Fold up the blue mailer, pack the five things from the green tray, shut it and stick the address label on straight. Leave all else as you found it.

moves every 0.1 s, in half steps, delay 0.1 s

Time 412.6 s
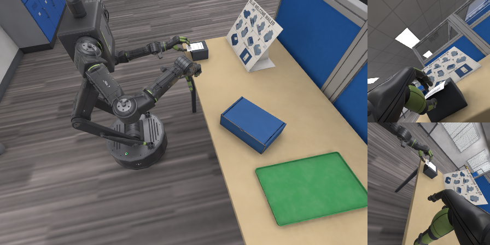C554 R497678446517599503516494598096t515488623i523601626m506607625r490540566l479539560e433642371 L491701556584553513448585492030t515475625i524430625m507431625r490460566l479461560e363703543

hold
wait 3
L498500502
hold
hold
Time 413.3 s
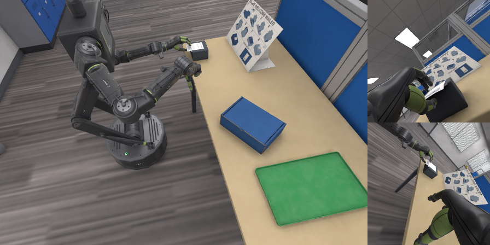C554 R497678446517599503516494599096t515488623i523601626m506607625r490540566l479539560e433642371 L491701556584553513448585492030t515475625i524430625m507431625r490460566l479461560e363703543

hold
Lt500494500i500504500m500505500
hold
Li500504500m500505500
Lt500495500i500504500m500505500
Lt500495500i500504500m500505500
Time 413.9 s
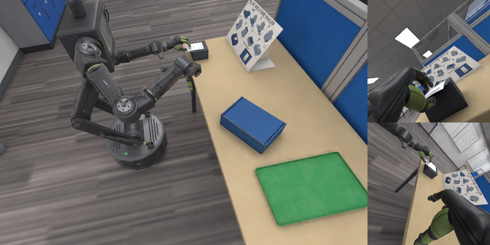C554 R497678446517599503516494598096t515488623i523601626m506607625r490540566l479539560e433642371 L491701556584553513448585492019t515470625i524435625m507436625r490460566l479461560e363703543

Lt500495500i500504500m500505500
Lt500495500i500504500m500505500
Lt500495500i500504500m500505500
Lt500495500i500504500m500505500
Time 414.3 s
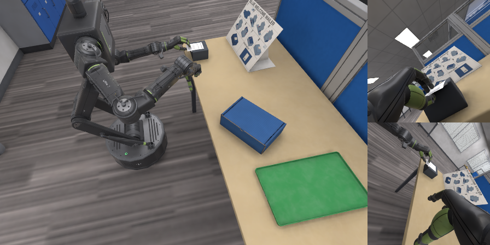C554 R497678446517599503516494598096t515488623i523601626m506607625r490540566l479539560e433642371 L491701556584553513448585492007t515464625i524440625m507442625r490460566l479461559e363703543

Lt500495500i500505500m500505500
Lt500495500i500505500m500505500
Lt500499500i500505500m499500500
Li500505500m500500499
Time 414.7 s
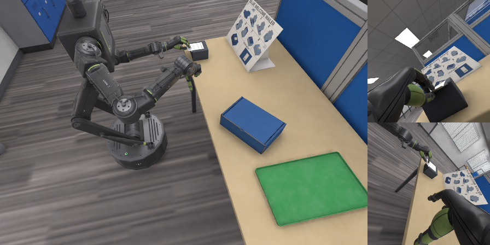C554 R497678446517599503516494598096t515488623i523601626m506607625r490540566l479539560e433642371 L491701556584553513448585492000t515460625i524445625m507446626r490460566l479461560e363703543

Lt500494498i500501499m499504498
Lt501487495i499503498m500508497r500500498l500499498
Lt502481493i498506497m499510496r500500497l501500497
Lt502482493i498508497m499510495l501499497
